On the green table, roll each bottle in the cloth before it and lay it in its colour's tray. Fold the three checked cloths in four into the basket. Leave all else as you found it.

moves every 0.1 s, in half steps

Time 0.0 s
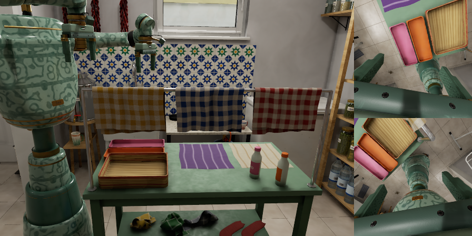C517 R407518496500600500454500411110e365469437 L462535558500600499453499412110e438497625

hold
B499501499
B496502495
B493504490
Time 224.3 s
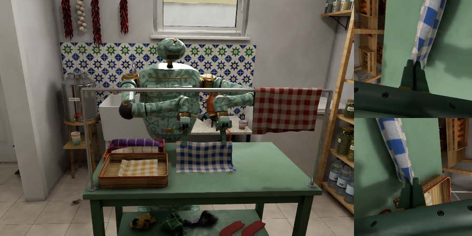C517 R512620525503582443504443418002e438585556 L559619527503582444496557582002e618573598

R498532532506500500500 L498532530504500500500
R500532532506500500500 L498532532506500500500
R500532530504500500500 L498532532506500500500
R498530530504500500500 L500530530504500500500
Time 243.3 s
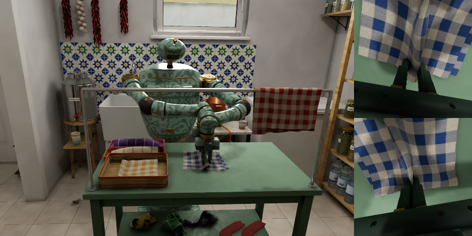C517 R536637550500600500400500495003e464581562 L537641520500600500600500505019e589584571

L500514500
R500502500 L500514500498500500503
R500502500 L500514502
R500502502 L500512502
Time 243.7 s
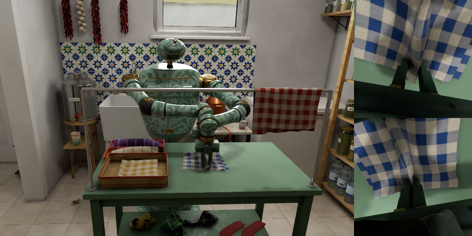C517 R536638550500600500400500495003e464581562 L537644520500600500600500505022e588586572

R500502502 L500512500
L500508500
hold
hold
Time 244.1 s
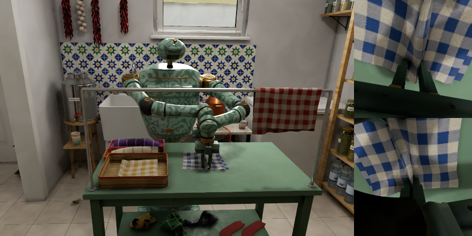C517 R536638550500600500400500495003e464582562 L537645520500600499600501505022e588587572

L500500502502500498495
L500496502
L500496500500500500496
L500496500
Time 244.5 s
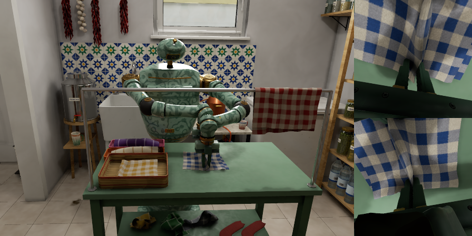C517 R536638550500600500400500495003e464582562 L537645520500600500600500505015e588586571

hold
L500500500500500500497
hold
L500498502
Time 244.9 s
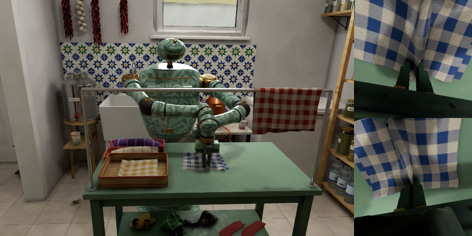C517 R536638550500600500400500495003e464582562 L537645520500600500600500505012e588586571

L500498502500500500496
hold
L500504502500500498497
hold
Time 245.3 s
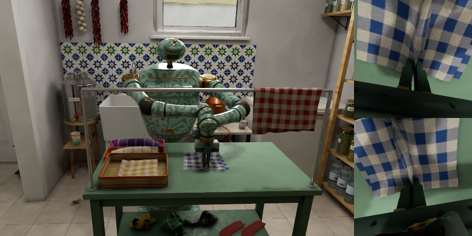C517 R536638550500600500400500495003e464582562 L536644520500600500600500505006e588586571

hold
R500500500 L504506500500500500500
L504506500500500500497
hold
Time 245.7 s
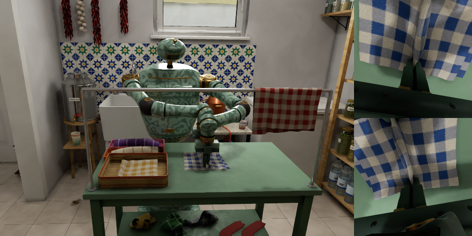C517 R536638550500600500400500495003e464582562 L537644520500600500600500505003e588586571

hold
R500494500 L502496502
R500488500 L502486502500500498504
R500484500 L500474500
R500482502 L500466500
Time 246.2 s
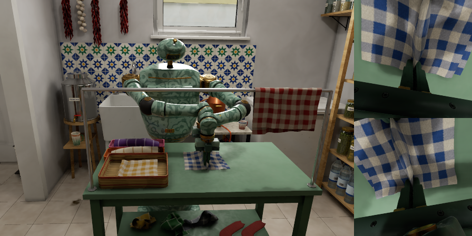C517 R536636550500600500400500495003e464580562 L537641520501600500600499505003e589584571

R500480502 L500466500
R500480500 L500466500
R500480500 L500466500
R500482500 L500468500
